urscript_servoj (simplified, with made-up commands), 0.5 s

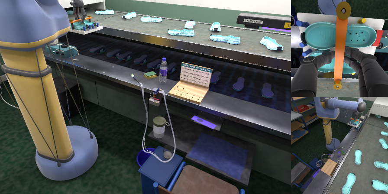R joints 96 21 -95 122 -84 3 116, 583 19 1170, 0 0 -100, 27 96 0, 19, tips 0 -21 176, 15 20 178, -15 20 178. Torso joints 912. Base. Camera -1011 -1080 1562, 80 24 -55, 30 -96 1
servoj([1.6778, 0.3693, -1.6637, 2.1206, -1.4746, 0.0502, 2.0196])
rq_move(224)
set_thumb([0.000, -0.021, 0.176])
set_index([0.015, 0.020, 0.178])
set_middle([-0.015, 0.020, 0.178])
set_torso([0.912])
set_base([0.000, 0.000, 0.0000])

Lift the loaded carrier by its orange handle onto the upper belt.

servoj([1.9093, 0.2715, -1.8094, 1.9546, -1.3145, 0.2413, 1.9341])
rq_move(249)
set_thumb([0.000, 0.009, 0.161])
set_index([0.015, -0.005, 0.167])
set_middle([-0.015, -0.003, 0.168])
set_torso([0.911])
set_base([0.000, 0.000, 0.0002])
